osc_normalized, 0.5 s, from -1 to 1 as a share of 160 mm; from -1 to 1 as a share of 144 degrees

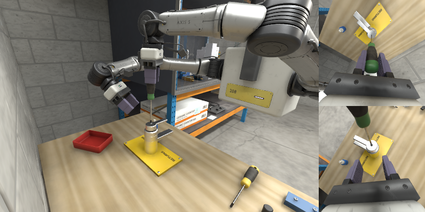R 588 -184 209, -50 50 -71, 70 71 0, 52. L 529 -123 323, 2 -1 -100, 75 67 0, 28. Base. Camera 804 343 426, -52 -78 -36, -84 55 2

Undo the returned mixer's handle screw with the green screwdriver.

[0.000, 0.000, 0.000, 0.000, 0.000, 0.000, -0.10, -0.016, -0.033, 0.001, -0.001, -0.001, 0.419, 1.00, 0.000, 0.000, 0.000]
